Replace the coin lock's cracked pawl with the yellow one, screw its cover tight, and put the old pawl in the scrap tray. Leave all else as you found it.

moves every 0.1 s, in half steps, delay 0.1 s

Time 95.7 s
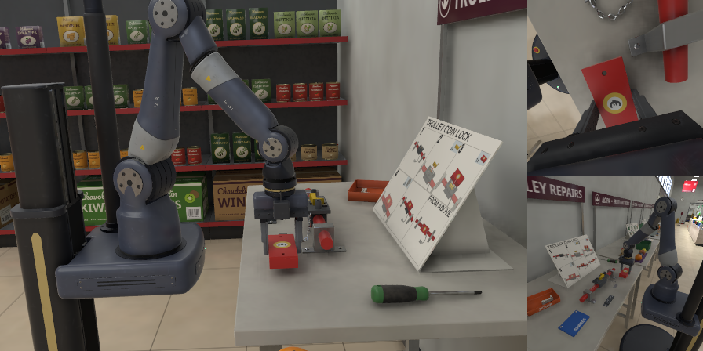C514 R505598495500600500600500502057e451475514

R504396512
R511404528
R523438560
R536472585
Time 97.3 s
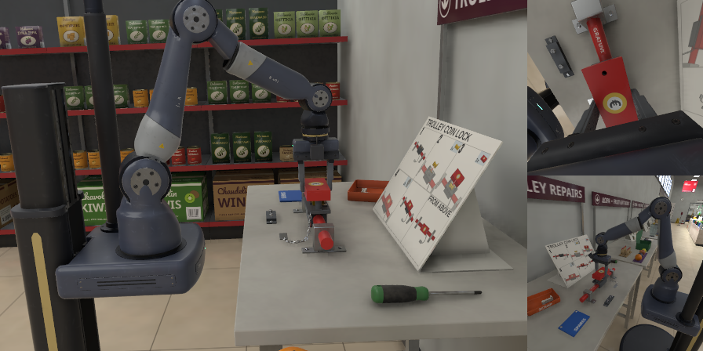C514 R529585550500600499600500501057e461479532

R498518500
hold
hold
hold
hold
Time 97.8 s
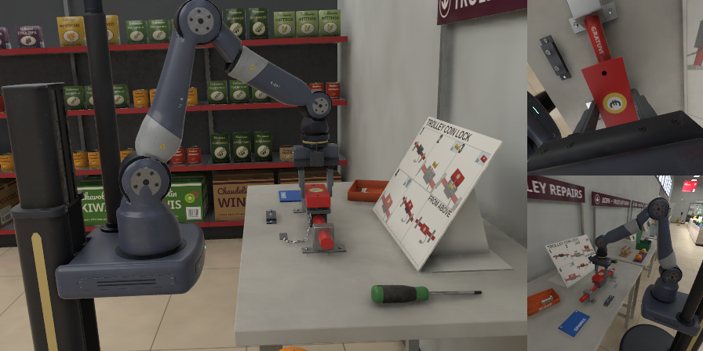C514 R529588550500600500600500501057e462479532

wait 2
R500502498
R500506498
R500510498502498500500
R498510498
R498508498500500500500
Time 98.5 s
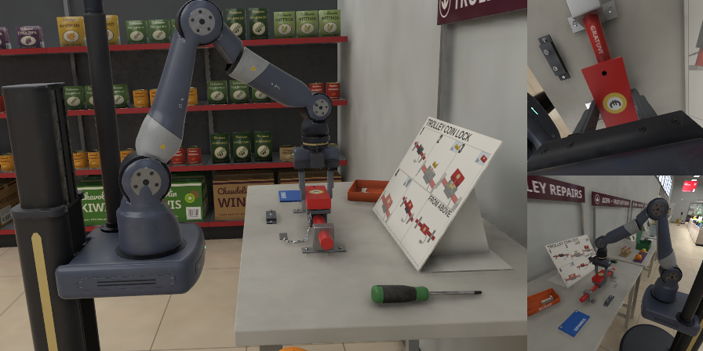C514 R529590550500600500600500502057e463480532

R498498498
hold
hold
hold
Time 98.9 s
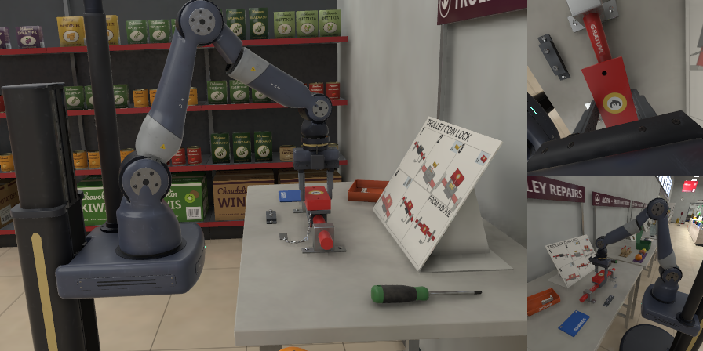C514 R529589550500600500600500501057e463480532

R500498500
hold
R500498498500500500512
hold
R498500498
hold
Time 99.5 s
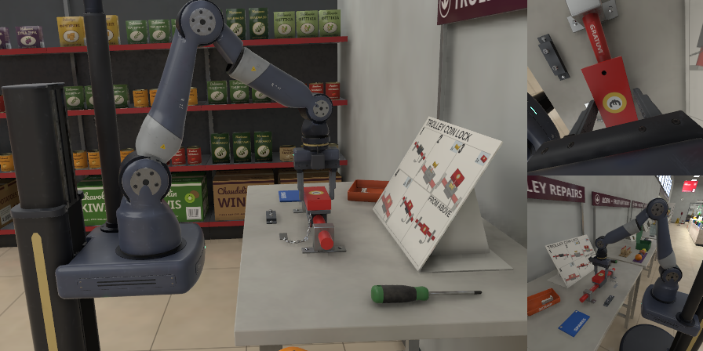C514 R529589550500600500600500501069e463480532

R498494500
R500480500
R500470498
R498470498
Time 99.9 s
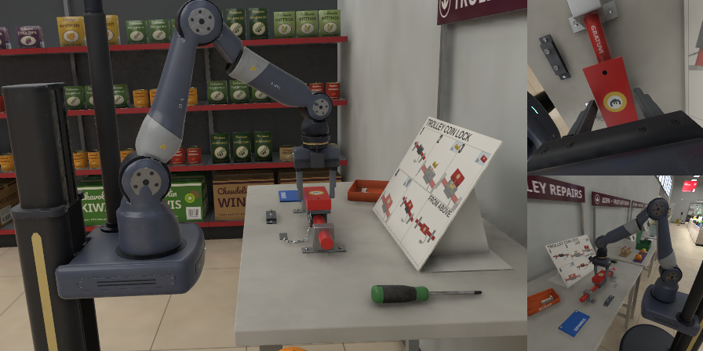C514 R529587550500600500600500501069e462479532

R498478498
R498488498
hold
hold
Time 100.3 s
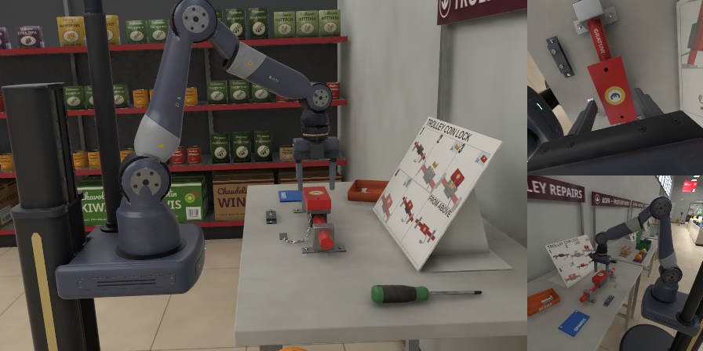C514 R529583550500600500600500501069e460478531

R494490504500486500460
R486482512500468500460
R473486527500440498460
R461494537500412498460
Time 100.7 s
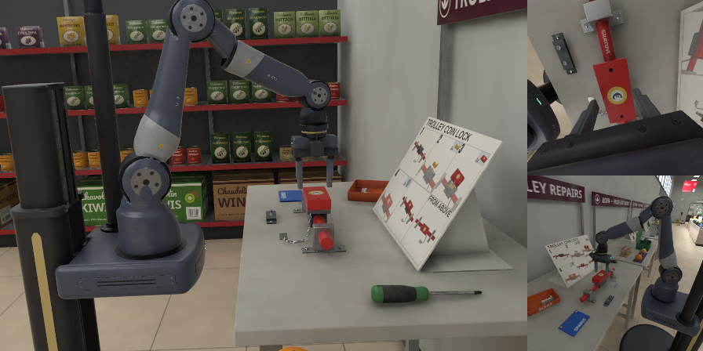C514 R527581552500600500598500519055e457477532

R453500541500398500500
R453500543500396500500
R453500543500394500500
R455498541500396500500
